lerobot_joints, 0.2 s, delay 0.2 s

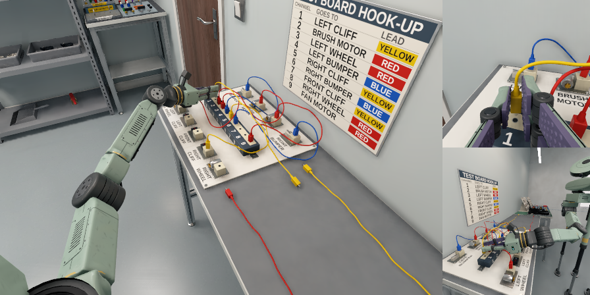R joints -74 75 58 50 72 42 50, 878 540 85, 97 -1 -24, -1 -100 1, 12. Torso joints 585. Base. Camera 337 -190 593, 46 59 -66, 77 -64 -4
{"j1.pos": -73.6, "j2.pos": 75.3, "j3.pos": 57.8, "j4.pos": 50.1, "j5.pos": 72.1, "j6.pos": 42.3, "j7.pos": 50.2, "grip.pos": 10, "t1.pos": 584.7, "forward.pos": 0.0, "left.pos": 0.0, "turn_left.pos": 0.0}

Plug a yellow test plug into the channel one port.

{"j1.pos": -73.6, "j2.pos": 74.5, "j3.pos": 57.7, "j4.pos": 49.9, "j5.pos": 72.0, "j6.pos": 42.1, "j7.pos": 51.1, "grip.pos": 0, "t1.pos": 584.7, "forward.pos": 0.0, "left.pos": 0.0, "turn_left.pos": 0.0}
